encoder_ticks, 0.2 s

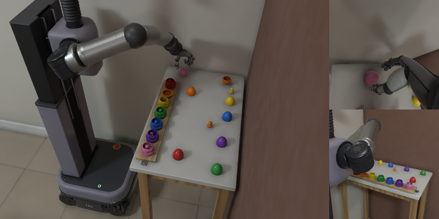R joints 115 -15 54 84 -100 -33 73, 453 247 877, 0 0 -100, 77 64 0, 51, tips 12 7 104, 20 71 106, 5 71 105, -8 34 55. Torso joints 739. Base. Camera 646 -999 1796, -16 70 -70, 97 23 0
3351,1881,2665,3002,913,1669,2874,51,12,7,104,20,71,106,5,71,105,-8,34,55,739,0,0,2048

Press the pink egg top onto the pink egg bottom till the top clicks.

3348,1883,2667,3003,908,1667,2875,51,12,7,104,20,71,106,5,71,105,-8,34,55,740,0,0,2048
